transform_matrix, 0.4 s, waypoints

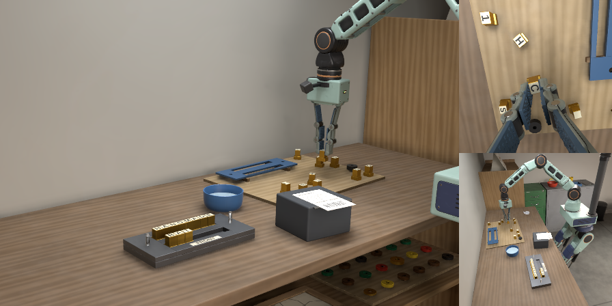R 594 -98 895, 0 0 -100, 97 24 0, 14. Base. Camera -522 1166 1298, 74 -62 -25, -64 -77 2
matrix: -0.236 0.972 0.004 0.594 0.972 0.236 0.002 -0.098 0.002 0.004 -1.000 0.895; gripper: 0.014
base: 0.000 0.000 0.000

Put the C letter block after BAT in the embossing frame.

matrix: -0.173 0.985 -0.001 0.550 0.985 0.173 -0.004 0.044 -0.004 -0.001 -1.000 0.915; gripper: 0.006
